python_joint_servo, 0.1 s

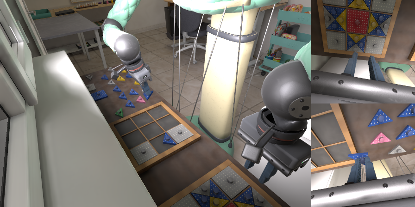R joints 39 15 -80 109 57 -102 83, 425 147 86, -26 -3 -96, 11 -99 0, 11. L joints -15 108 -42 123 68 -32 40, 361 629 131, 0 0 -100, 0 -100 0, 28. Torso joints 852. Base. Camera 636 751 502, -30 -74 -60, -90 42 -7
right.servo_j([0.685, 0.256, -1.397, 1.908, 0.995, -1.782, 1.440])
right.gripper.move(0.011)
left.servo_j([-0.268, 1.883, -0.734, 2.148, 1.194, -0.565, 0.705])
left.gripper.move(0.028)
torso.move(0.852)
base.move(0.000, 0.000, 0.000)

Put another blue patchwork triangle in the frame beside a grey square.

right.servo_j([0.623, 0.160, -1.359, 1.847, 0.918, -1.761, 1.667])
right.gripper.move(0.000)
left.servo_j([-0.269, 1.882, -0.733, 2.148, 1.195, -0.567, 0.705])
